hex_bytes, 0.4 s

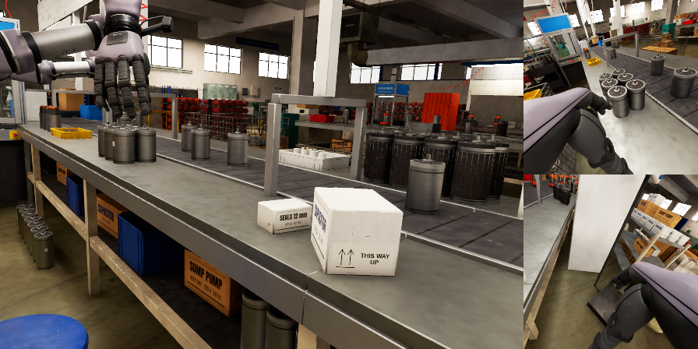R -206 20 654, 19 98 3, 16 0 -99, 96, tips 15 -12 123, 26 105 124, 5 106 125, -16 106 122, -40 102 103. L -539 45 1428, 30 92 26, 59 3 -81, 96, tips 15 12 123, 26 -105 124, 5 -106 125, -16 -106 122, -40 -102 103. Base. Camera 302, 1 19 98, 100 -5 0

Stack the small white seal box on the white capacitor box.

80080080080080080000080080080080080080080080080080080080080080080080080080080080080000080080080080080080080080080080080080080080080087181880F
